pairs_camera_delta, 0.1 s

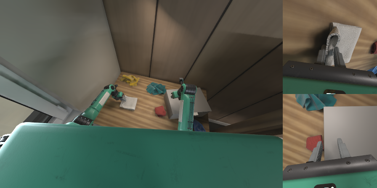R 277 18 781, -5 22 98, 97 -23 10, 40. L -180 65 977, 50 53 68, 85 -13 -51, 21. Base. Head 3 58. Camera 1702, 0 -53 -85

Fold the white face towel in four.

R: position x=+0 y=+0 z=+0 rotation rx=+0.0 ry=-0.1 rz=+0.0 | L: position x=-12 y=-5 z=-3 rotation rx=+1.0 ry=-4.5 rz=+2.8 grip=+2 | base forward=+0 left=+0 turn_left=+0.0 | head pan=-0.2 tilt=+0.0
